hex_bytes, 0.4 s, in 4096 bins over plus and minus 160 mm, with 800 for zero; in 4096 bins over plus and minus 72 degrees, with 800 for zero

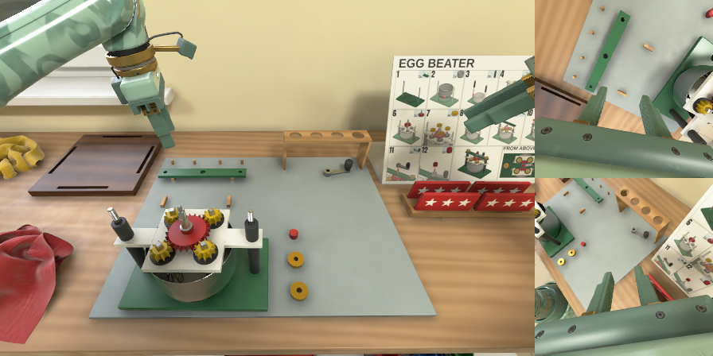R 319 188 347, -53 79 30, 50 0 87, 32. L -192 257 416, 11 99 4, 28 0 -96, 50. Base. Head 0 42. Camera 1280, 0 67 74, 100 0 0

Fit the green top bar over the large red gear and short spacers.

800800800800800800B62855607BD87E877792C8B3800800800800800
